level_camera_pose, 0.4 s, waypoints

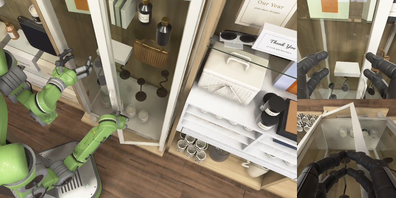R -106 1377 533, 17 89 43, -93 1 36, 0, tips 19 -6 146, 18 7 146, -18 7 146, -18 -6 146. L -250 939 630, 39 20 90, 92 -3 -39, 69, tips 18 43 146, 18 -43 146, -18 -43 146, -18 43 146. Camera 2237, 3 90 43, 100 -3 0
R474844383517589543407501536000t500500500i500500500m500500500r500500500 L437735408539520590592497461069t500500500i500500500m500500500r500500500

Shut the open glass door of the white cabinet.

R472844396524589540405513529000t500502499i500497498m500497498r500503498 L438735408540520589592497460070
